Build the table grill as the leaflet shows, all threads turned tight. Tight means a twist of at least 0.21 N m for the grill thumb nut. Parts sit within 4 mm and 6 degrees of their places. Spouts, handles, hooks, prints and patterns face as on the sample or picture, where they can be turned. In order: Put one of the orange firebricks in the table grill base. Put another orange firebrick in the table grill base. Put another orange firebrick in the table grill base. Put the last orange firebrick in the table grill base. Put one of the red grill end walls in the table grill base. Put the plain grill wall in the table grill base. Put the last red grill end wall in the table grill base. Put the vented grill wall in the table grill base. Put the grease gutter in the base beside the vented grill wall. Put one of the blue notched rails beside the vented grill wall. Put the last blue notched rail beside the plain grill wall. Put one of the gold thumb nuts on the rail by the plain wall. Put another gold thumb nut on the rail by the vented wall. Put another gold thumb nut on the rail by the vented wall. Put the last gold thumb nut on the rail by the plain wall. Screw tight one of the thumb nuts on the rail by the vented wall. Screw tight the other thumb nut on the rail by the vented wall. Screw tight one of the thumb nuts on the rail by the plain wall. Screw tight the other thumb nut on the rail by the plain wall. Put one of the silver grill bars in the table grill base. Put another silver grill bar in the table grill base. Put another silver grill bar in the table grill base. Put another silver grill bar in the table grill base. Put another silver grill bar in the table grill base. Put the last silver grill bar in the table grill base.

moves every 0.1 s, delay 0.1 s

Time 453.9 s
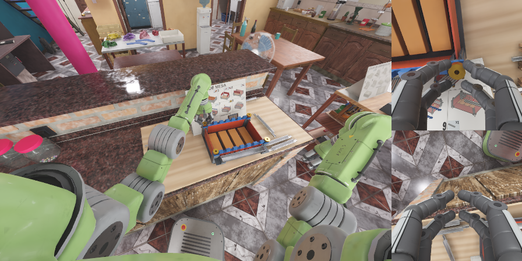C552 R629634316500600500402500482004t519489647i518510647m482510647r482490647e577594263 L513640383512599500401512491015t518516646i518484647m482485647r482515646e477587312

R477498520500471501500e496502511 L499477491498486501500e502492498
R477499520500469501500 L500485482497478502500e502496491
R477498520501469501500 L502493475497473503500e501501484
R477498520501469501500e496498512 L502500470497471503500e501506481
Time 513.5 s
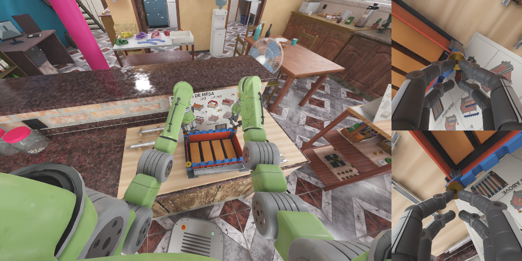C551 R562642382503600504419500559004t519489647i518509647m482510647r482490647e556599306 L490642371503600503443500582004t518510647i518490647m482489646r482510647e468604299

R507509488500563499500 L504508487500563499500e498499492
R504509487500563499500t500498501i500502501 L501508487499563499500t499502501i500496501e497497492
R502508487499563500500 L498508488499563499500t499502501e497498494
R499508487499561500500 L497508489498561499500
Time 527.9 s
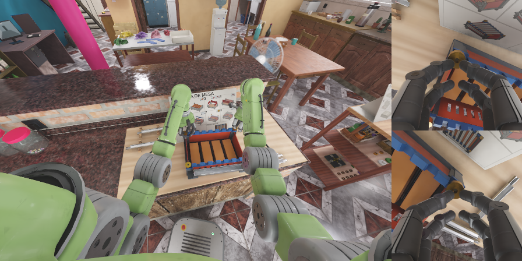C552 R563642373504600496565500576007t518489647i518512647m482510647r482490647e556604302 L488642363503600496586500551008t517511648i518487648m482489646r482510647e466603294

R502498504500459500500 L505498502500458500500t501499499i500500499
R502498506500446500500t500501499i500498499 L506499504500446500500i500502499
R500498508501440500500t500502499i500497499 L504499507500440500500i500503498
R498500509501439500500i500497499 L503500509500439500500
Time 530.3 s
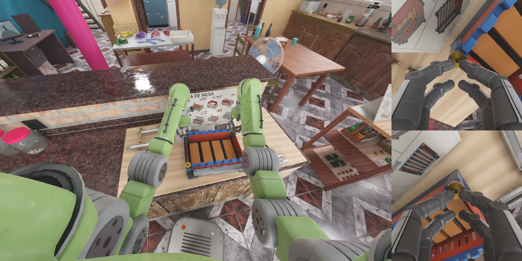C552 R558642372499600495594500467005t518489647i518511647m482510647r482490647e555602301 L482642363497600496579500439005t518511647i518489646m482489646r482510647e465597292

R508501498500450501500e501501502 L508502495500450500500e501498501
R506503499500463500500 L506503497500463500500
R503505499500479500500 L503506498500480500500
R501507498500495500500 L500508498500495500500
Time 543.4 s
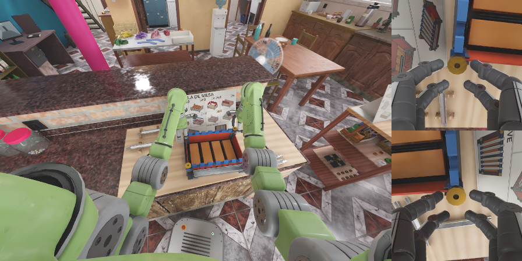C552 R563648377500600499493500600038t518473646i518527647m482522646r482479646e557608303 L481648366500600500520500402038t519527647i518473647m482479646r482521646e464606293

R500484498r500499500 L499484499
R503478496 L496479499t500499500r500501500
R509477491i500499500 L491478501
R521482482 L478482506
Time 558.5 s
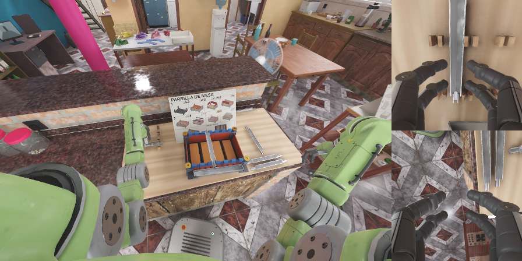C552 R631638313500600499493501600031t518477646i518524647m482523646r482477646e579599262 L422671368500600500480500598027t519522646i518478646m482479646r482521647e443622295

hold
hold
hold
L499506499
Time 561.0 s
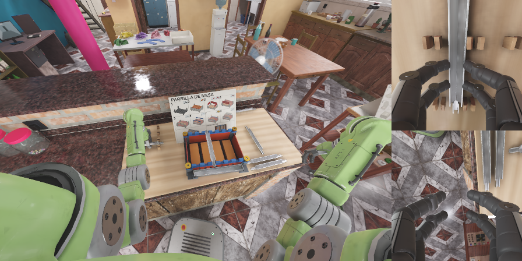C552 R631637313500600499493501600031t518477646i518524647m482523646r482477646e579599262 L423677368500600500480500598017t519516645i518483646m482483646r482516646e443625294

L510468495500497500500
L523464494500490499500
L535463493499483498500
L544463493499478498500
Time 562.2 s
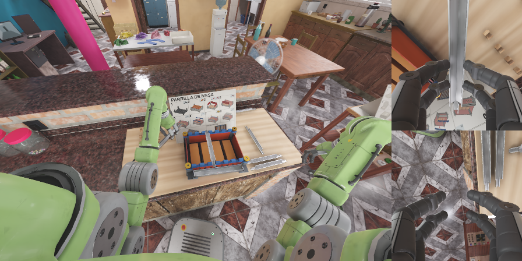C552 R631638313500600499493501600031t518477646i518524647m482523646r482477646e579600262 L468641361506600500415505553017t519516645i518483646m482483646r482516646e457603287

L556492486497471496500e516499499
L556498485497472497500e517501498
L554502485496474497500e517502498
L547507487497478497500
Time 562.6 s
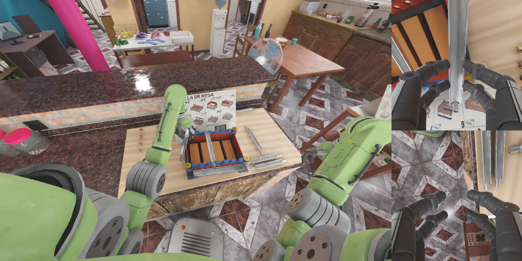C552 R631638313500600499493501600031t518477646i518524647m482523646r482477646e579600263 L491637356510599500401510514017t519516645i518483646m482483646r482516646e464602286

L537510489498483497500
L523509493499490498500
L511505496499495499500
L502502498
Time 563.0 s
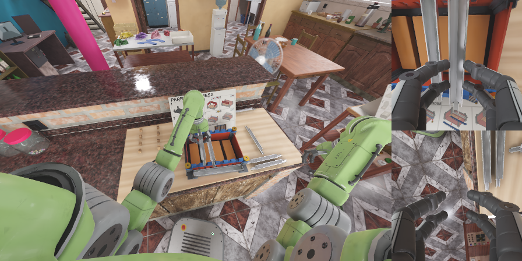C552 R631638313500600499493500600031t518477646i518524647m482523646r482477646e578599263 L508641351513599500401513489017t519516645i518483646m482483646r482516646e469603285

hold
hold
hold
hold
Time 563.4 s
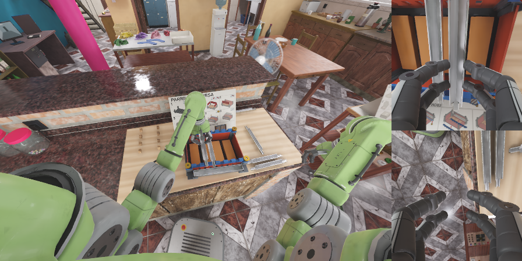C552 R631638313500600500493500600031t518477646i518524647m482523646r482477646e579599263 L509641351513599500402513487017t519516645i518483646m482483646r482516646e469603285

hold
hold
L498499499
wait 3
L498503498499500499500
L498508498
L498510498498500500500
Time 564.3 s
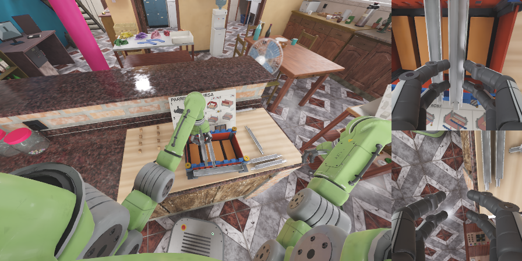C552 R631638313500600500493500600031t518477646i518524647m482523646r482477646e578599263 L508642351514599499402513487017t519516645i518483646m482483646r482516646e469604285

L498508499
L499505501
L498504502
L498503501502500500500
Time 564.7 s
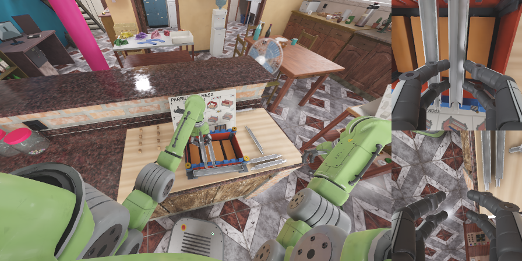C552 R631638313500600500493500600031t518477646i518524647m482523646r482477646e579599263 L508646351513599497402513487017t519516645i518483646m482483646r482516646e469605285

L498503499504500500500
Le499513497
hold
L498499498
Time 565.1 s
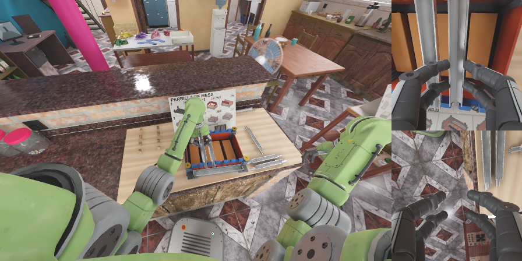C552 R631638313500600500493500600031t518477646i518524647m482523646r482477646e578599263 L508647351513599501402513487017t519516645i518483646m482483646r482516646e468608284

hold
Rt500502500i500498500m500498500r500502500 Lt500481491i500529485m500530485r500471485
Rt500505499i500492498m500493498r500508498 Lt500493497i500511496m500511496r500489496
Rt500501500i500498500m500499500r500502500 Lt500501500i500499500m500499500r500501500
Rt500505499i500492498m500492498r500508498 Lt500501500
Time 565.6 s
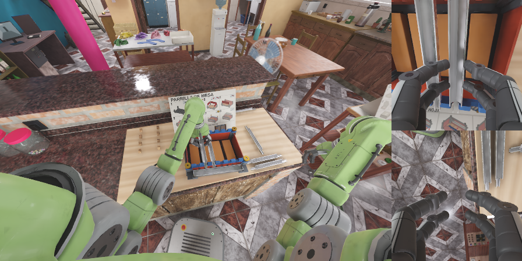C552 R631638313500600499493500600026t518479646i518521646m482521646r482479646e578599262 L508647351513599501402513487018t519517645i518482646m482483646r482517646e468608284

Rt500499501i500503501m500502501r500497501 Lt500502500i500499500m500499500r500501500
Ri500503501 Lt500502500i500499500m500499500r500502500
hold
hold
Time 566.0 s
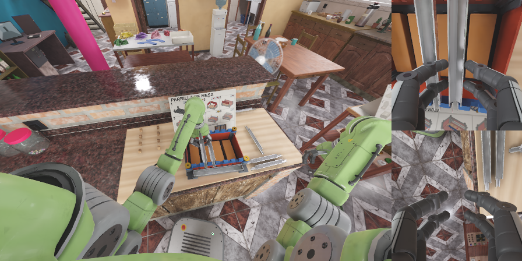C552 R631638313500600500493500600025t518480647i518520646m482520646r482480646e578600263 L508647351513599501402513487024t519520646i518479646m482479646r482519646e468608284

R498499500500499500500 L499498499i500500499m500500499
R495502506500495500500 L498492499t500499500
R492506513501490500500 L496485500
R488511522501483500500e498505510 L492482502t500501500i500499500m500499500r500501500
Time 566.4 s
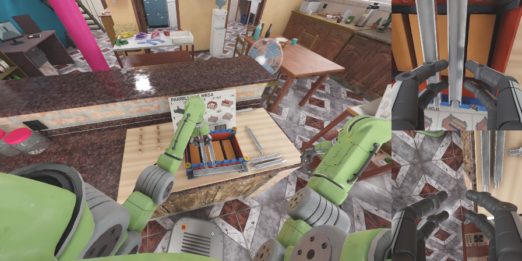C552 R630638315500600499488500599026t518479647i518521647m482521646r482479647e578600263 L508645351513599501402513487024t519520646i518479646m482479646r482520646e469608284

R484516528500477500500e497504513 L486482505i500499501m500499501r500502500e498492506
R481518533500473500500 L474485511500500501500t500502501i500499501m500499501
R480518534500471500500 L463488518t500502501i500499501m500499501r500502500
R481516535501471499500 L456492522500500501500
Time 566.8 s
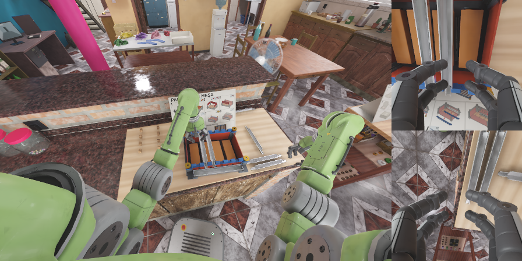C552 R624646328499600499456500590026t518479647i518521647m482521646r482479647e578602269 L500639355513599501402513487027t519521646i518478646m482478646r482522646e467604286

R481516535501471499500 L452496522500500502500
R480516535501470500500 L450500522500500503500
R480516535501470500500 L450501521
R481517535501470500500 L449501517500500502500
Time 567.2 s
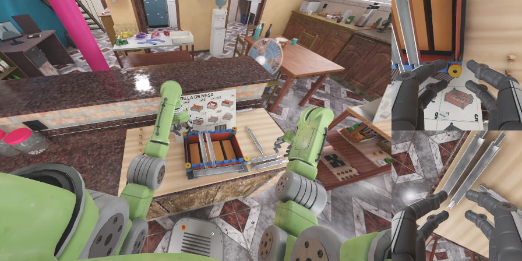C552 R617653343500600499422501563026t518479647i518521647m482521646r482479647e577603277 L481637365510599500401510487028t519522647i518477647m482478647r482523646e462601292

R482517535501470500500 L448500512500500503500e484495510
R481517535501470500500 L447500507e483494505
R481517535501471500500 L447498502501500503500
R480518535501471500500 L446497495
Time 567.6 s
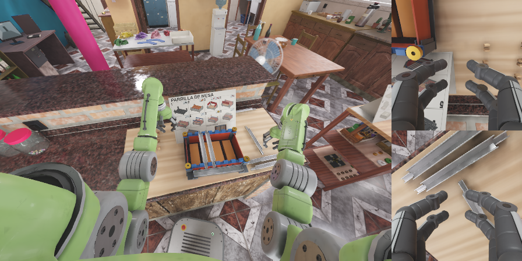C552 R609661358500600499403500524026t518479647i518521647m482521646r482479647e576602287 L459638369508600500401508487028t519522647i518477647m482478647r482523646e455599296

R481519534502471500500 L447495490500500503500
R484518530502474500500 L448494486
R487516524501480500500 L449494483500500503500
R492510516501487500500 L450495481
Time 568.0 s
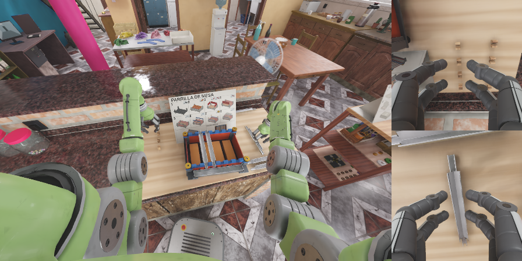C552 R603668370500600499401500489026t518479647i518521647m482521646r482479647e575599298 L440636366505600500401505488028t519522647i518477647m482478647r482523646e448599293

R496505507501494500500e500500508 L450495480500500503500
R499501501 L451497479
L452500479499500502500
R501498499501500500500 L459503482499500502500
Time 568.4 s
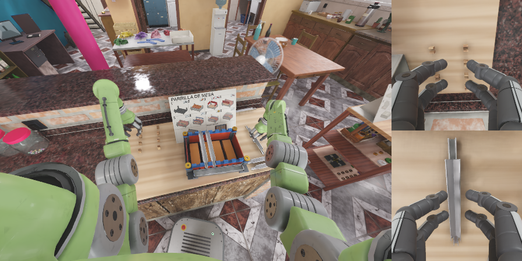C552 R600670375500600499403500477026t518479647i518521647m482521646r482479647e575597303 L416634358502600501401502487028t519522647i518477647m482478647r482523646e441598289

R500500498 L468507486500500502500
L480506491
L490504495
hold
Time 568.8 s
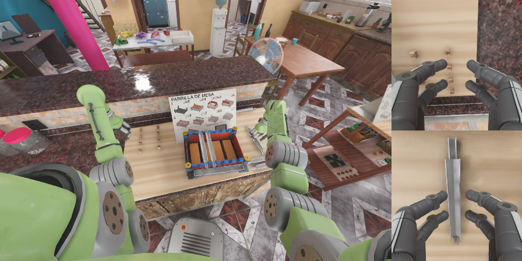C552 R600670375500600500403500477026t518479647i518521647m482521646r482479647e575598302 L404637353501600500401501488028t519522647i518478647m482478647r482523646e437600288

L500500499
hold
hold
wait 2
L501499498
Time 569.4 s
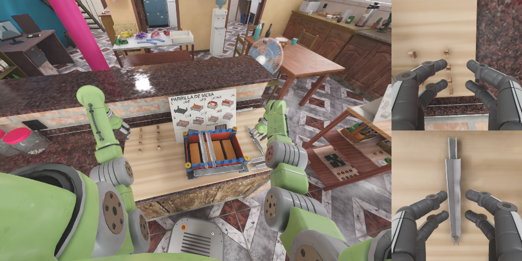C552 R600670375500600500403500477026t518479647i518521647m482521646r482479647e575598302 L404637353500600500401500487028t519522647i518478647m482478647r482523646e436601288

L502499498
hold
hold
hold
R502506499
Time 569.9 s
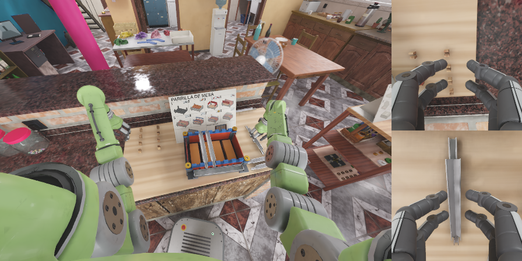C552 R600670375500600500403500477026t518479647i518521647m482521646r482479647e575598302 L404637353500600500401500487028t519522647i518478647m482478647r482523646e437601288

R504512499
R503515499
R501514499
R500509498
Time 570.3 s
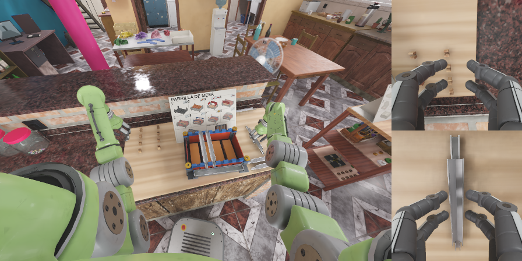C552 R601675375500600500403500477026t518479647i518521647m482521646r482479647e576598303 L404637353500600500401500487028t519522647i518478647m482478647r482523646e437601288

hold
hold
hold
hold
Rt500503500i500497500m500498500r500503500
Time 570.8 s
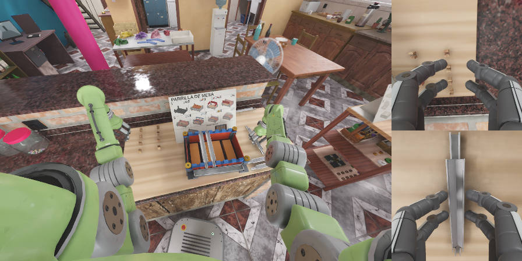C552 R601677375500600500403500477026t518479647i518521647m482521646r482479647e576599304 L404637353500600500401500487028t519522647i518478647m482478647r482523646e437601288

Rt500505500i500495500m500496500r500505500
Rt500505500i500495500m500496500
Rt501500500i500499500m500499500r500505500
Rt501510496i500485495m500486495r500514495
Rt500521490i500471485m500472486r500528486
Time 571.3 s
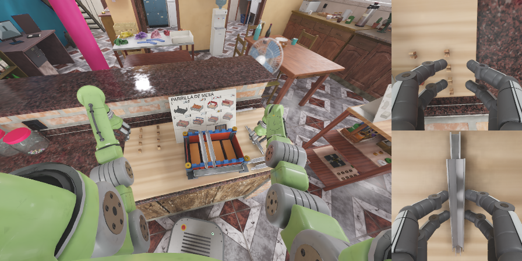C552 R601677375500600500403500477021t518482647i518519647m482519647r482481647e576599304 L404637353500600500401500487028t519522647i518478647m482478647r482523646e437601288

Rt500528485i500461476m500461477r500538477
Ri500462477m500463478r500537478
Ri500463478m500463479
hold
hold
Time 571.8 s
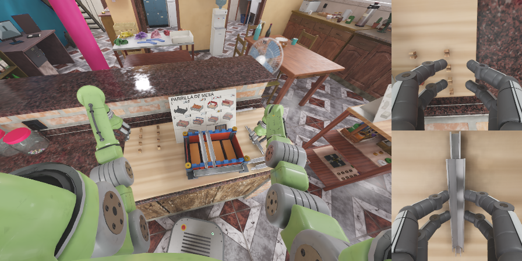C552 R601677375500600500403500477017t519484646i518517646m482517646r482484646e576599303 L404637353500600500401500487028t519522647i518478647m482478647r482523646e437601288

hold
R500490498
R499481498
R496471496
R491464493
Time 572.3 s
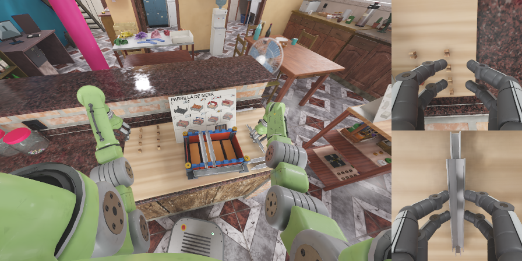C552 R601672375500600500403500477017t519484646i518517646m482517646r482484646e576599303 L404637353500600500401500487028t519522647i518478647m482478647r482523646e437601288

R485457490500501501500
R478454487499501501500
R471456484499501502500
R466461482499501502500
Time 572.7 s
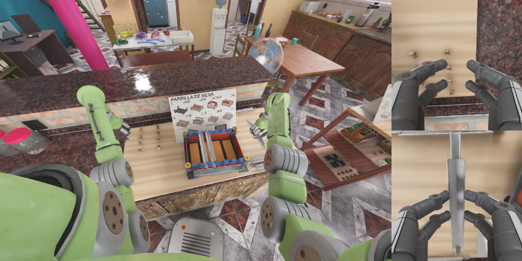C552 R594655371499600500402499478017t519484646i518517646m482517646r482484646e572597298 L404637353500600500401500487028t519522647i518478647m482478647r482523646e437601288

R462467480498502503500
R459471478498502503500
R457475477498502503500
R455479476498502503500
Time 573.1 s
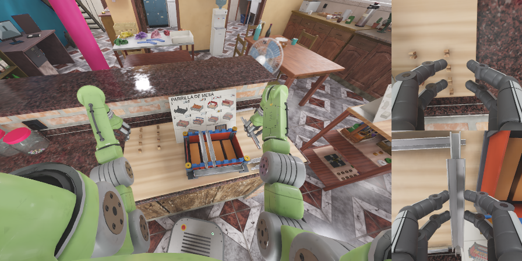C552 R578642363496600500402496481017t519484646i518517646m482517646r482484646e565594290 L404637353500600500401500487028t519522647i518478647m482478647r482523646e437601288

R454482476498502503500
R453485476498502503500
R452489476498502503500
R451494477498502503500
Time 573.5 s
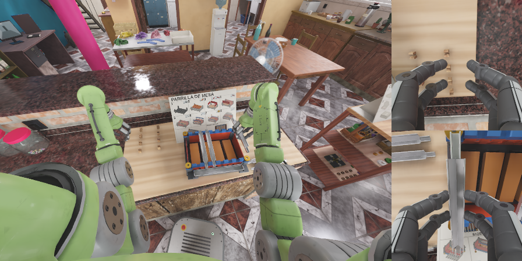C552 R559635354493600498402492484017t519484646i518517646m482517646r482484646e557593282 L404637353500600500401500487028t519522647i518478647m482478647r482523646e437601288

R451501478498501503500
R452507479499501503500
R460512482499501503500
R470513486499501502500
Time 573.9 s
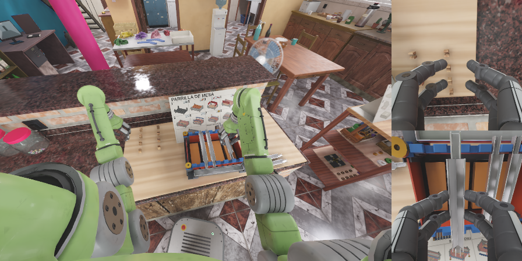C552 R539636346489599497402489486017t519484646i518517646m482517646r482484646e550596274 L404637353500600500401500487028t519522647i518478647m482478647r482523646e437601288

R482511491499501502500
R492507495
R498503498
hold
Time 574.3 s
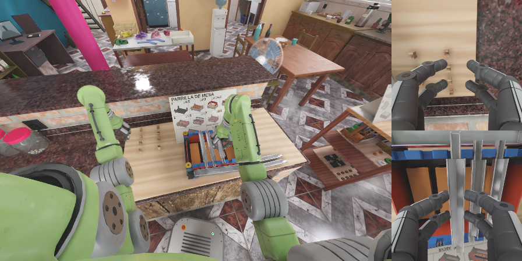C552 R532640343487599496402487488017t519484646i518517646m482517646r482484646e548601272 L404637353500600500401500487028t519522647i518478647m482478647r482523646e437601288

hold
hold
R502502498
R503506498
R503508498i501463479m501464480r501537478
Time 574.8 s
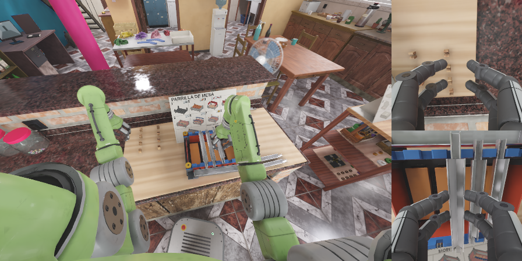C552 R532641343487599496402487488017t519484646i518517646m482517646r482484646e548601272 L404637353500600500401501487028t519522647i518478647m482478647r482523646e437601288

R502508499499500500500
R501506500
R500504501
R500503500501500500500
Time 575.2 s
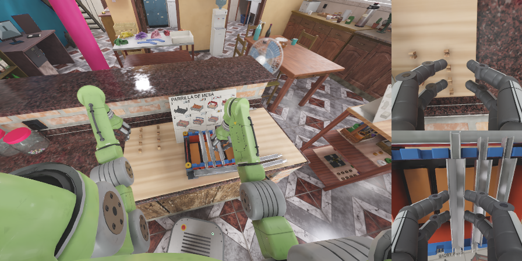C552 R532644343487599495402487488017t519484646i518517646m482517646r482484646e548603272 L404637353500600500401500487028t519522647i518478647m482478647r482523646e437601288

R501503499502500500500
R501503498503500501500
R501503497503500501500
Rt499526487i501463479m501464480r501537478
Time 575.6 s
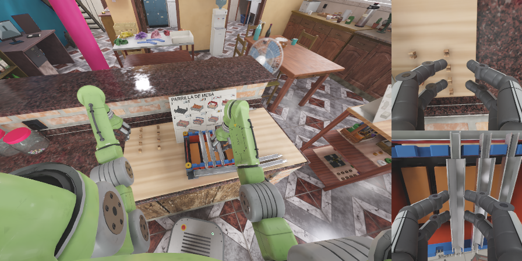C552 R532646343487599497402487487017t519484646i518517646m482517646r482484646e548605271 L404637353500600500401501487028t519522647i518478647m482478647r482523646e437601288

R501500498i501463479m501464480r501537478
Ri501463479m501464480r501537478
Ri501463479m501464480r501537478
Ri501463479m501464480r501537478
Ri501463479m501464480r501537478
Rt500514494i501480491m501480492r501520491
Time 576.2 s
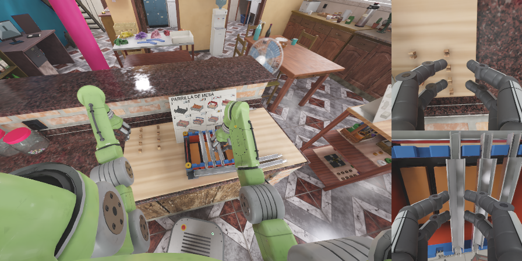C552 R532647343487599498402486487017t518484646i518517646m482517646r482484646e548607270 L404637353500600500401500487028t519522647i518478647m482478647r482523646e437601288

Rt500499500i500499500m500499500r500501500
Ri500501500m500501500r500499500
Rt500499500i500501500m500501500r500499500
R501500499t500499500i500501500m500501500r500499500
Rt500498500i500501500m500501500r500499500
